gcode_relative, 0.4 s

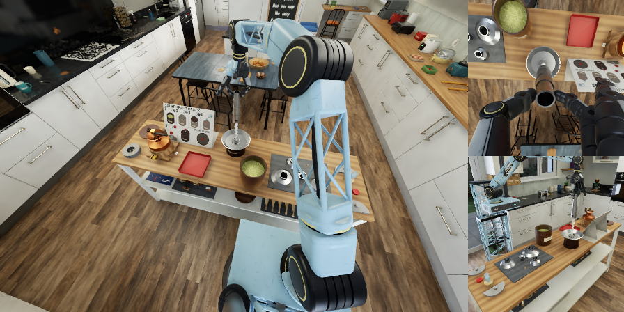R 797 391 503, 0 4 -100, 0 100 4, 29, tips 0 -29 175, 30 103 173, 0 23 177, -30 98 176. Base. Camera 12 221 993, 58 14 -80, 23 -97 0

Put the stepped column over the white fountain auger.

G91 G1 X0.2 Y-0.2 Z-48.4 A0.0 B0.0 C0.0 S13.9
